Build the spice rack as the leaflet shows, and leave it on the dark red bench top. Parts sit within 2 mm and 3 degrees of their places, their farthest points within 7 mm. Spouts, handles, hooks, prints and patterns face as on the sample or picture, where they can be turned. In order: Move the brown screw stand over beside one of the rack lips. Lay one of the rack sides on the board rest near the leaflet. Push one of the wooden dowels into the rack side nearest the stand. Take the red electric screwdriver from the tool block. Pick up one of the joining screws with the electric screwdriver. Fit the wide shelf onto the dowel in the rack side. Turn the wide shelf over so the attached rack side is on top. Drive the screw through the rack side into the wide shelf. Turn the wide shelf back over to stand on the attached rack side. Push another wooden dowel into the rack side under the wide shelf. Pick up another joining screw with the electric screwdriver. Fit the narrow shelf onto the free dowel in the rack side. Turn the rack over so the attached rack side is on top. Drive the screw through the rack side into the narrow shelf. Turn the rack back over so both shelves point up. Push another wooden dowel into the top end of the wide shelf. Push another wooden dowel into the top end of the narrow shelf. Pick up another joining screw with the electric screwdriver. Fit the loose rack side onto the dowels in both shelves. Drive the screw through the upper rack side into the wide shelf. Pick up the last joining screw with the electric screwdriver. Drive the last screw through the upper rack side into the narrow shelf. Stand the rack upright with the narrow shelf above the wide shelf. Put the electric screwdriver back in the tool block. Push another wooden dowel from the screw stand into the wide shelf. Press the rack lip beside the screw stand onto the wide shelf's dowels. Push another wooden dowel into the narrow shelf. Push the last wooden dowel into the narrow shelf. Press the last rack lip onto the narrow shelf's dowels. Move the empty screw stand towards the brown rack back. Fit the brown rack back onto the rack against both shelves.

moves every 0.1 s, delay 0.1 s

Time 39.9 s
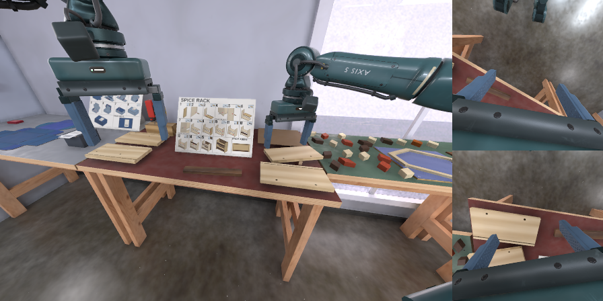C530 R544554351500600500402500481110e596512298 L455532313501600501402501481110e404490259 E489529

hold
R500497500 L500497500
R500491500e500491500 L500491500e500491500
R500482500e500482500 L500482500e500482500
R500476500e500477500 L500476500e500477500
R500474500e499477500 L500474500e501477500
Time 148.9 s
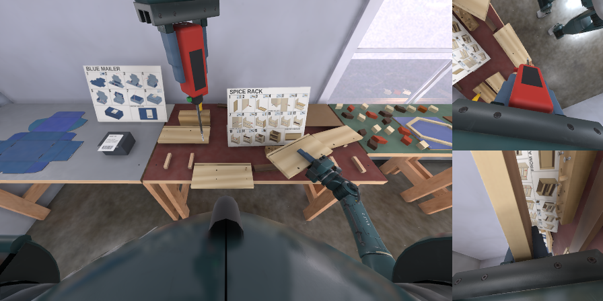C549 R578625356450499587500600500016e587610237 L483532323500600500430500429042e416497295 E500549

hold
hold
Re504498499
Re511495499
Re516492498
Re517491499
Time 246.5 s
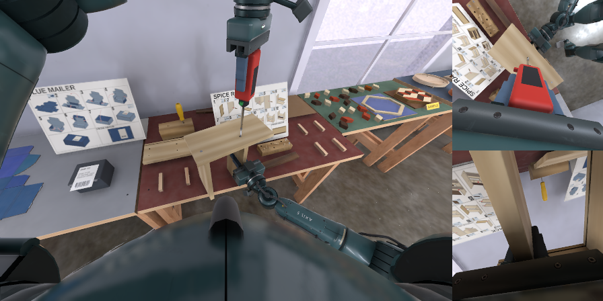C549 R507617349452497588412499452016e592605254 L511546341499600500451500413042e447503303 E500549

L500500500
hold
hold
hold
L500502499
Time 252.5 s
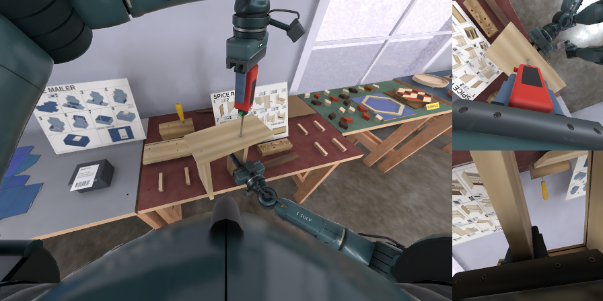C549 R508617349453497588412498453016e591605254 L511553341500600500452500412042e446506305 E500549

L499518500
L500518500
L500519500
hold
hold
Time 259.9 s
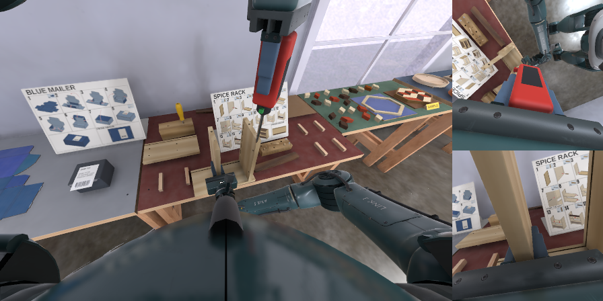C549 R488627344473502596596501527016e568588292 L518533314499600500451499413042e447493297 E500549

R499501499498498499520
hold
hold
hold
R500499498
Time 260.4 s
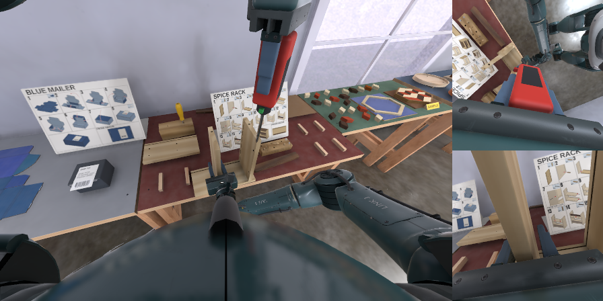C549 R487627344471504596596500529036e569588292 L518533314499600500451499413042e447493297 E500549

R502499492
R505499484
R508499473
R512499465
R516499464499501500500e514504492
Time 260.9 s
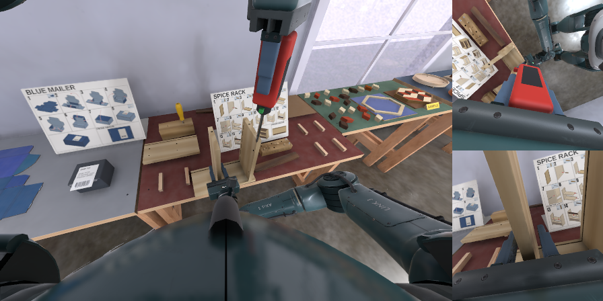C549 R489626337471505596596500529036e572589290 L518533314499600500451499413042e447493297 E500549

R522499470498501500483
R533500484497502500500
R544503497496503500500
R551503506495503500500e540482495
R554504510495503499500e542477494
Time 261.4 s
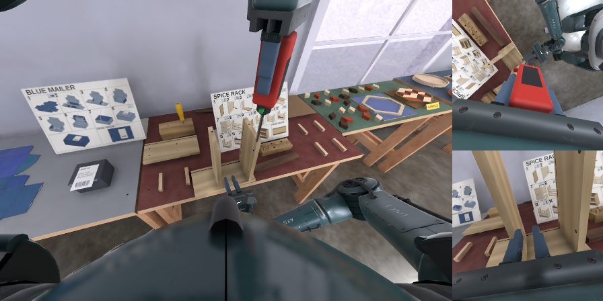C549 R505627325474509596596501526019e585588286 L518533314499600500451499413042e447493297 E500549

R555504511494504499500e541476491
R554504512494504500500e539475488
R551504516493504500500e534474488
R546505522492505499500e527474491
R539505533490506499500
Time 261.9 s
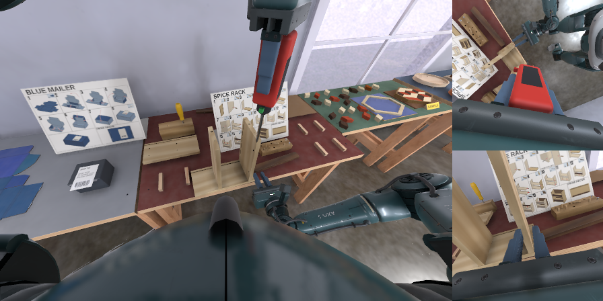C549 R536629333481522596598503519019e609572280 L518533314499600500451499413042e447493297 E500549

R533505541488507499500
R531504546487507499500
R530504547487507499500
R529504546487507499500e498479513
R529505546487507498500
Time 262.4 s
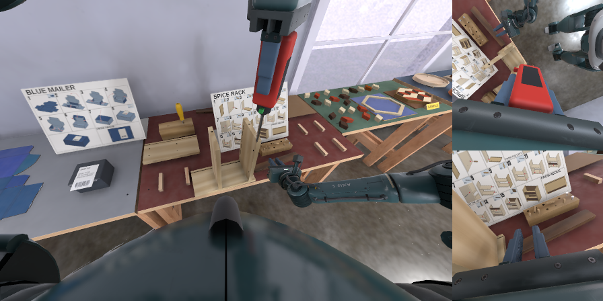C549 R552631353492541591600505507019e612563282 L518533314499600500451499413042e447493297 E500549

R529505546487508498500
R528504545486508499500
R529504544486507499500
R528505543487507499500
R525507538489507499500
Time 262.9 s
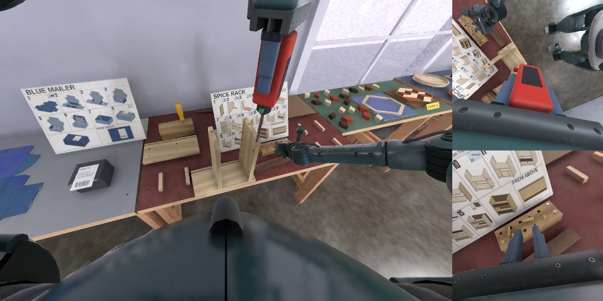C549 R568634378504562578600502493019e606553291 L518533314499600500451499413042e447493297 E500549

R519509529492505499500e475500518
R512513517495503499500e482509510
R505515505497502500500
R501510501
R500504499
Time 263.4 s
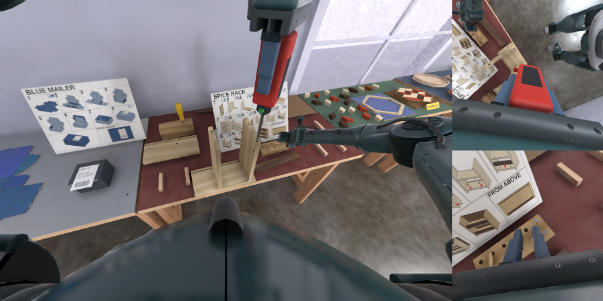C549 R576639391510572569599500485019e595554299 L518533314499600500451499413042e447493297 E500549

R500501499
hold
hold
R502500499501500500500
R503500498502501500500
R503500496
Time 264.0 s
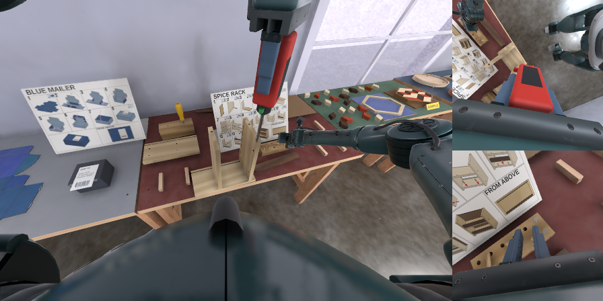C549 R577640391511571569599500485019e595555299 L518533314499600500451499413042e447493297 E500549

R502500496501501501500
hold
hold
hold
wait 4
R500502499
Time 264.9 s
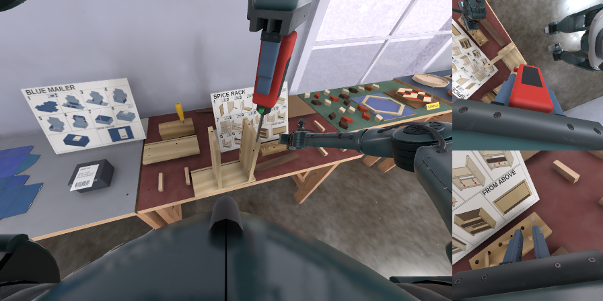C549 R578640390511570570599501483019e597555298 L518533314499600500451499413042e447493297 E500549

R500504499
R500507500
R500508501
R499509500
R500508499
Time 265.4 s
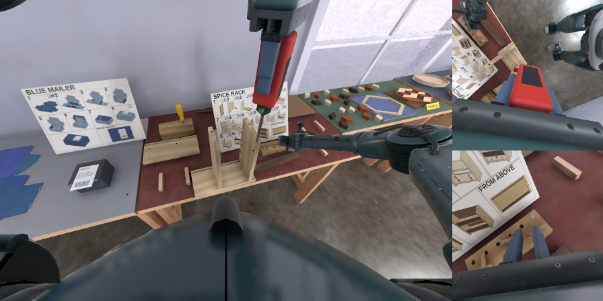C549 R577644390511570570599501484019e596557298 L518533314499600500451499413042e447493297 E500549

R500506499
R500504500
hold
hold
R500500500500500500481
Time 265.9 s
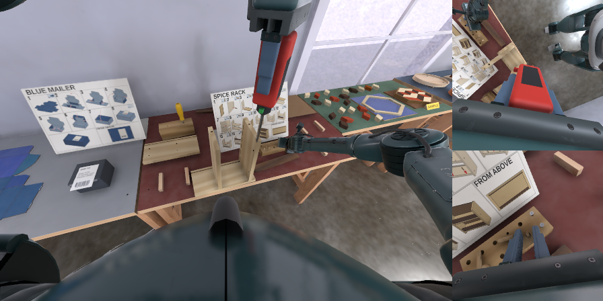C549 R577646390511570570599501483019e595560298 L518533314499600500451499413042e447493297 E500549

hold
hold
hold
hold
hold
R500495500 L491499502500499500500
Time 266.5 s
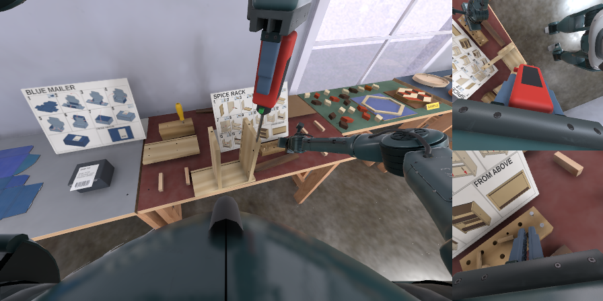C549 R578646390511570570599501483006e595560298 L518533314499600500451499413042e447493297 E500549

R500490500 L480499505500498500500
R500483499 L465499508500496500500
R497476498 L454499510500495500500
R491470495500501500500 L450499511500495500500
R484465492 L448499511500495500500e456504493
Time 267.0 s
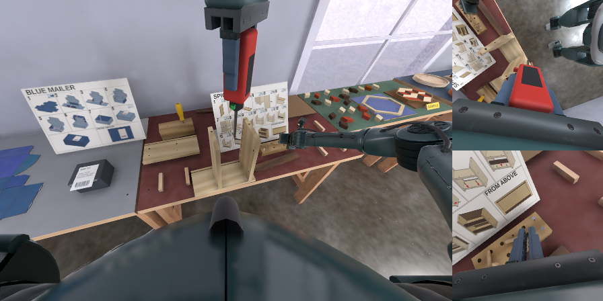C549 R576636389511570570599501483006e599552297 L499533319500600500457500410042e429495297 E500549

R477461488500501500500 L448499511500495500500e458505491
R473459485 L449498511500495500500e460507489
R470458485500501500500 L449499511500495501500e463508488
R470457485500502500500 L448499512500495501500e464509487
R470457485500502500500 L448498512500495500500e467505483
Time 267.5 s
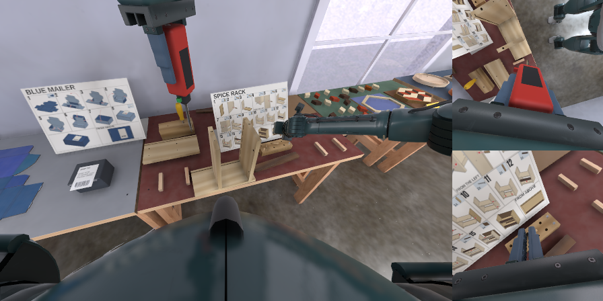C549 R561613381513570570598501481006e602540296 L470533325499600500466500406042e407499291 E500549

R470457484 L449499511500495500500e469502479
R470457484500502500500 L450499511500495500500e473504481
R470456484 L452499511500496500500e476508485
R470458485 L462499509500497500500e483507489
R470458485500501500500 L474499506500497501500e490501491
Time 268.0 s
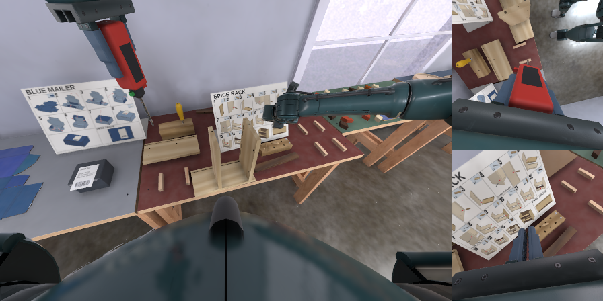C549 R545590372515570570598501479006e599527298 L445533331500600499474499404042e393502282 E500549

R469460484500502500500 L488498502e496498494
R467464484500502500500 Le499498498
R461476483 L500499500
R457489483500501500500
R457500484500502500500e463496514
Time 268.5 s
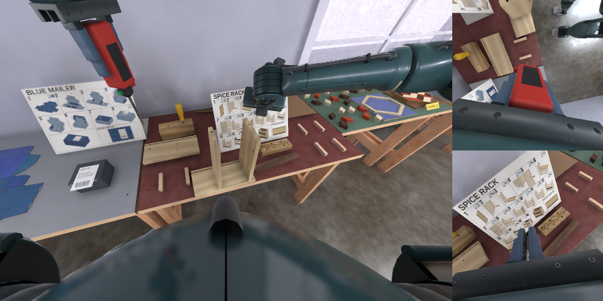C549 R528575364516570569597501476006e590520301 L441533331499600499475499403042e392502281 E500549

R463506487e465499512
R477510491
R489511496
R497508499
hold
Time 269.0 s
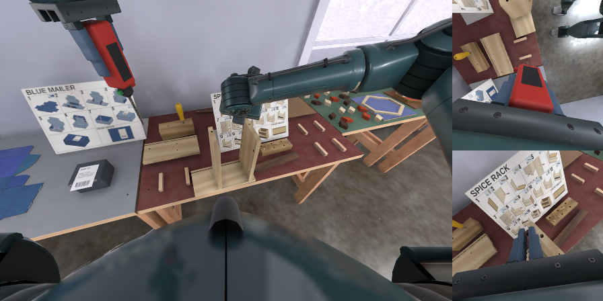C549 R514579359518570569597501475006e576520307 L441533331499600499475499403042e392502281 E500549

hold
hold
R502500499
R505501499
R509501498
R512501498500500499500
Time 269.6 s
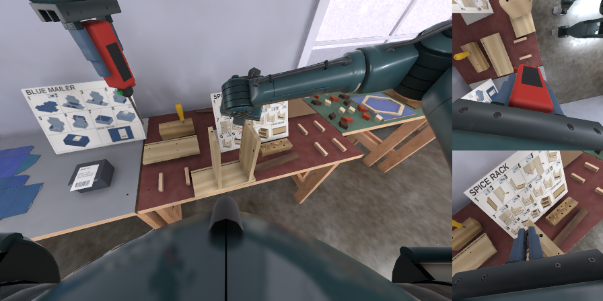C549 R515579359517570569597501475006e577520306 L441533331499600499475499403042e392502281 E500549

R512502498
R509503498
R506504499
R503505500
R500506500
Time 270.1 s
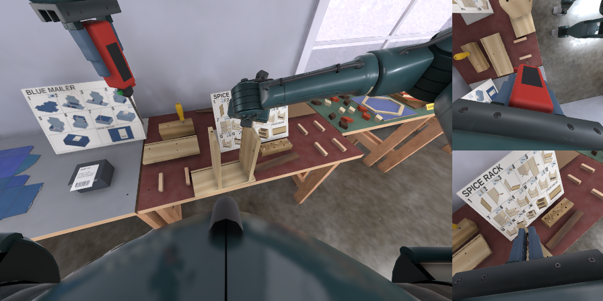C549 R520581358518570569597500475006e581521305 L441533331499600499475499403042e392502281 E500549

R500506500
R500505500
R500505500
hold
hold
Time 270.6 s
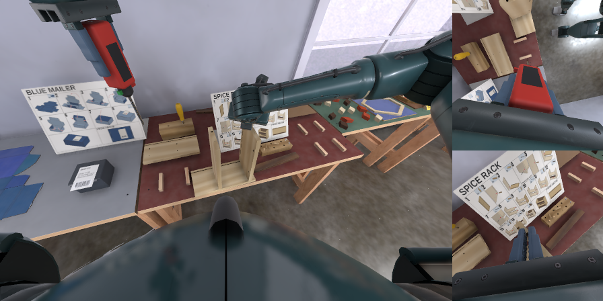C549 R520583358518570569597500475006e581522306 L441533331499600499475499403042e392502281 E500549

hold
R500504500
R500506500
R500508500
R500510500
R500511500500500500500
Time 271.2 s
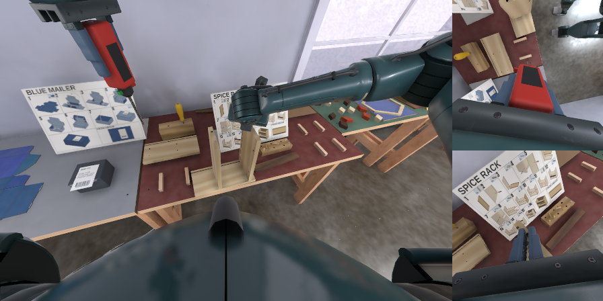C549 R520584358518570570597500475006e581523306 L441533332499600499475499403042e392502281 E500549

R500511500
R500510500
hold
R500509500
hold
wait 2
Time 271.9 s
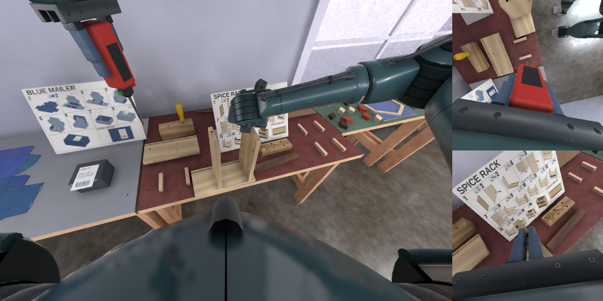C549 R520585358518569570597501474006e580524307 L441533332499600500475499403042e392502281 E500549

R500506500
R500504500499500500500
R500502500
R500501500500500500514
R500500499
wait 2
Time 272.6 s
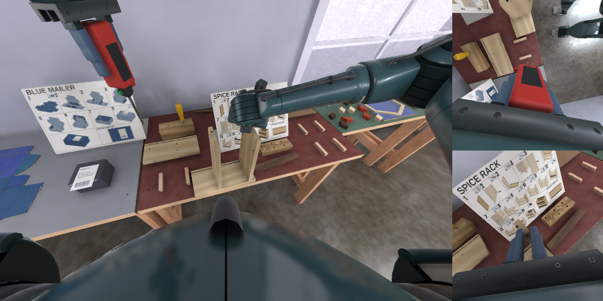C549 R520585358518569570597501474020e580523306 L441533331499600499475499403042e392502281 E500549

R500499500
R500495501
R502491502
R509489506500499500500
R517489512500497500500
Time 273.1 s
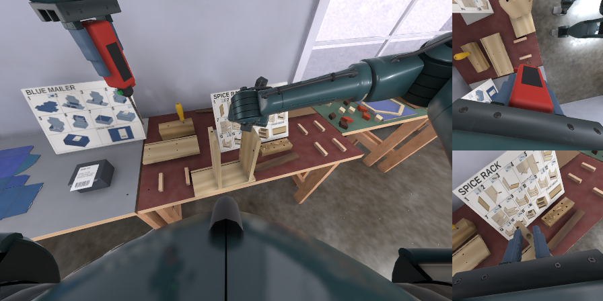C549 R521583358518569570597500474020e581523306 L441533331499600499475499403042e392502281 E500549

R528495521499496500500
R537502527499495500500
R540507530500494500500e531504485
R537512527500494500500
R527524521500495500500
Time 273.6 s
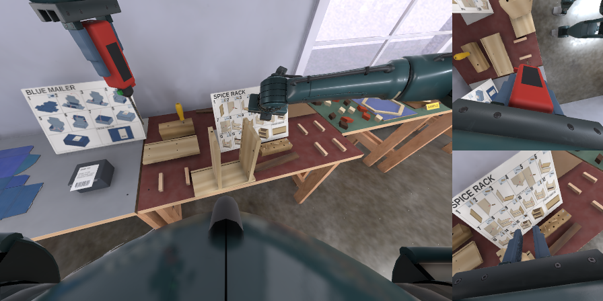C549 R536582369513569571598500482020e594523300 L441533331499600499475499403042e392502281 E500549

R517537514500495500500
R510547509499495500500
R507551506499495500500
R505553505500495500500
R504553505500495500500
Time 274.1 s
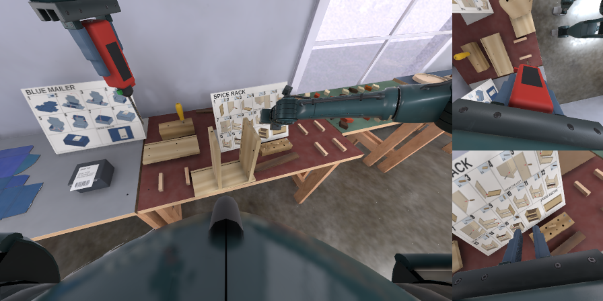C549 R546605378505570571600500493020e598537299 L441533331499600499475499403042e392501281 E500549

R505553505500495500500e492527504
R505552505500495501500
R504549504500496501500
R503543503500497500500
R502531502500498500500
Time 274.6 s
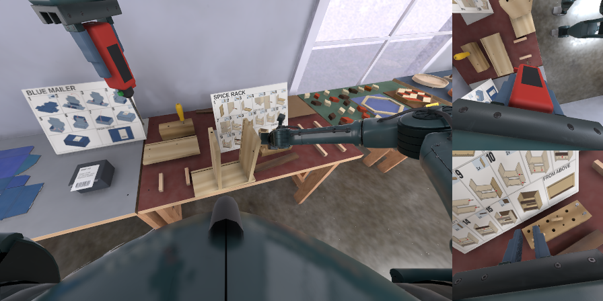C549 R548631380499571571600501500020e595550300 L441533331499600499475499403042e392502281 E500549

R501520500
R500510500
hold
hold
hold
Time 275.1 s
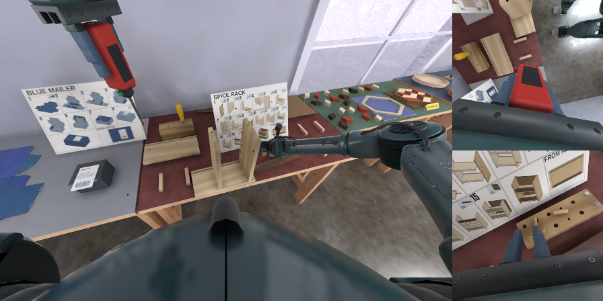C549 R549641381498571571600501502020e592557300 L441533331499600499475499403042e392502281 E500549

hold
hold
R501500500
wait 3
R500501500
R500503500
R499506500
R499509500
R500510499
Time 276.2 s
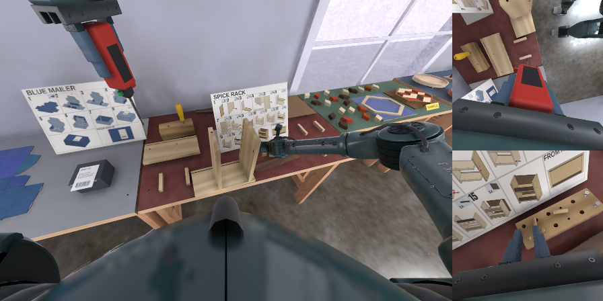C549 R549643381498571571600501502020e591558300 L441533331499600499475499403042e392502281 E500549

R501509500
R500506500
R500504500
hold
R500501500
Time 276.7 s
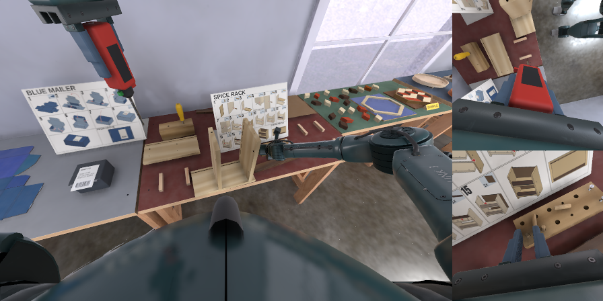C549 R549646381498571571600501502020e590561300 L441533331499600499475499403042e392502281 E500549

R500500500500500500480
hold
hold
hold
hold
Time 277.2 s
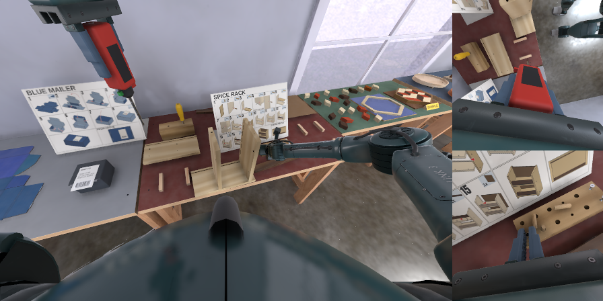C549 R549647381498571571600501502006e590561300 L441533331499600499475499403042e392502281 E500549

hold
R500496500
R500491499
R500484499
R500478499
R499470499
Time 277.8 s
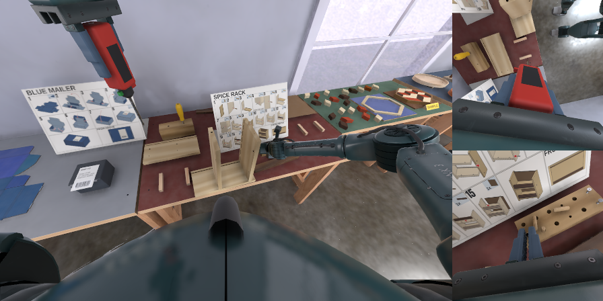C549 R549642381498570571600501502006e593556300 L441533331499600499475499403042e392502281 E500549

R497463498
R494455498
R492450497
R492449496e507466499
R492449496e504464498
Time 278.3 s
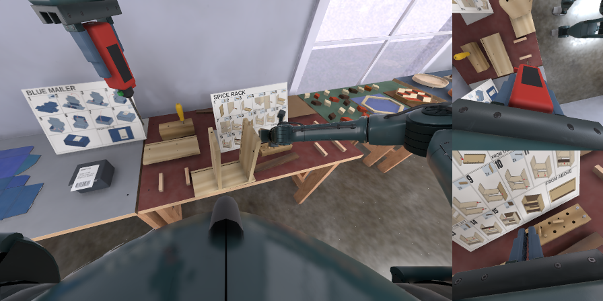C549 R546621380498570571600500502006e597544299 L441533331499600499475499403042e392502281 E500549

R492448496e503467497
R492448496e502471496
R491448496
R491449496
R490451495
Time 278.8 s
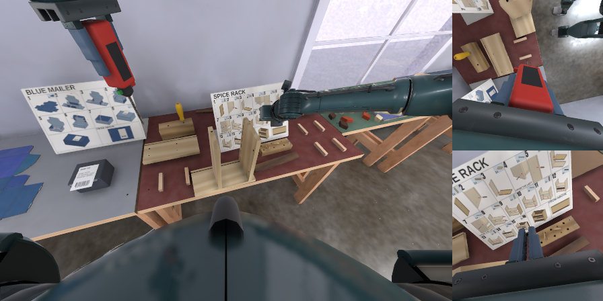C549 R542593377498571571600500502006e600526297 L441532331499600499475499403042e392501281 E500549

R486456494500501500500
R476469489
R466483484
R459494481
R455499479e469492514
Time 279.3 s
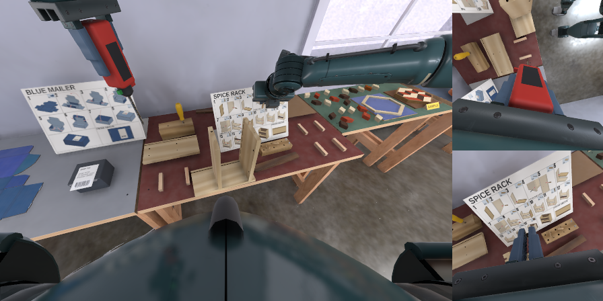C549 R529573371499571571600500501006e593516299 L441532331499600499475499403042e392501281 E500549

R453502477e464492514
R452502477
R452502477
R453502478
R452502477
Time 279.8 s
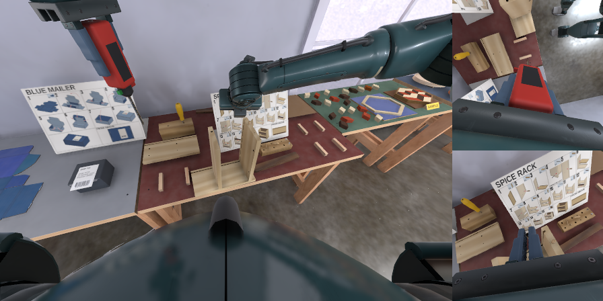C549 R506574360499571571600500501006e577513304 L441533331499600499475499403042e392501281 E500549

R454503477
R459505480
R466508484
R479509491500500500500e477504501
R491509496e488502500
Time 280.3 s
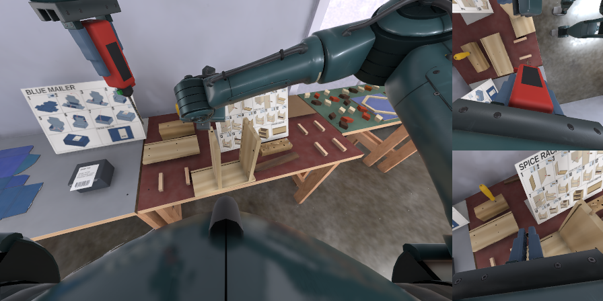C549 R482577348499571571600500501006e553515308 L441533331499600499475499403042e392501281 E500549

R499506499
R500503499
hold
hold
hold
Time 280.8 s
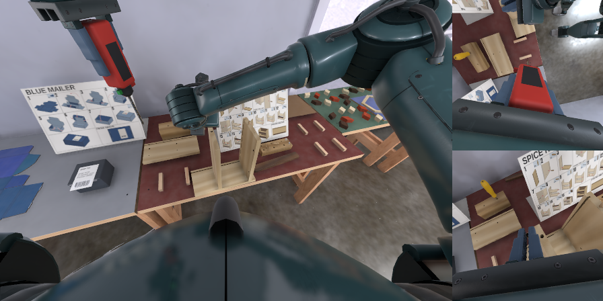C549 R480579347499571571600500501006e552516308 L441532331499600499475499403042e392501281 E500549

hold
R503500500
R506501501
R509501501499500500500
R512502500
R511502500
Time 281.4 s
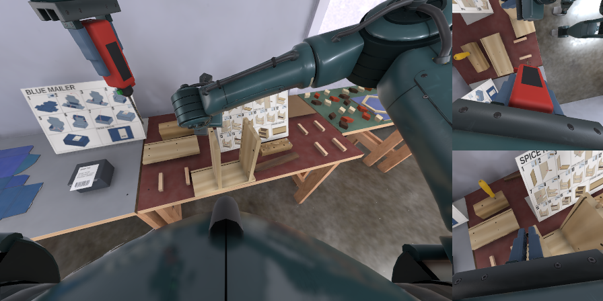C549 R484579348499571570600500501006e556516308 L441532331499600499475499403042e392501281 E500549

R509503500
R505504500499501500500
R502505500
R501505500500500500500
R500506500
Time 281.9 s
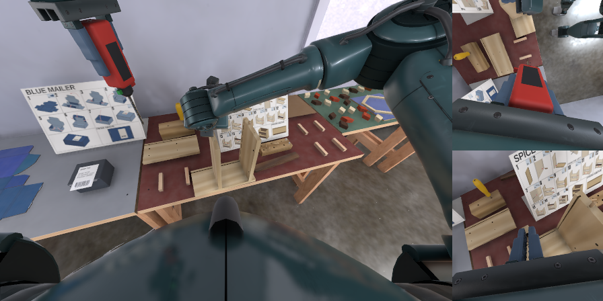C549 R487581348500572569600500501006e558516308 L441532331499600499475499403042e392501281 E500549

R500505500
R500504500
R500504500
hold
hold
